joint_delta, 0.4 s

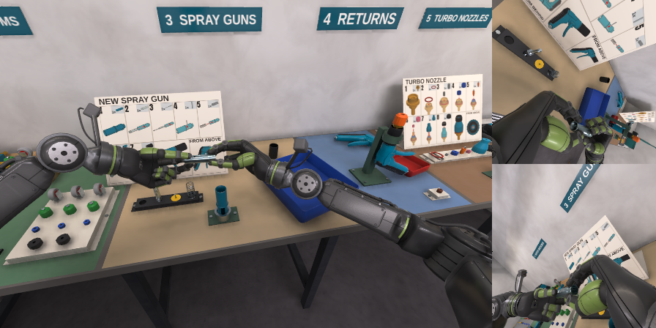R joints 55 45 -59 104 107 -5 42, 540 -26 997, 0 100 -1, 98 0 18, 12, tips 15 33 124, 23 58 125, 7 60 125, -10 41 57, -22 41 52. L joints 71 43 -58 96 100 -56 117, 545 37 996, -1 -100 -1, -52 0 86, 12, tips 15 -32 124, 24 -58 126, 6 -60 125, -10 -43 56, -22 -42 51. Torso joints 297. Base. Head -11 35. Camera 109 -17 1282, 80 -16 -58, -20 -98 0

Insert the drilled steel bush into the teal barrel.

R500500500500500500500488t502515495i499494498m500492497r500500500l500501499 L500500500500500500500521t500511500i500487500m500489500r500501502l500500503 B500500500
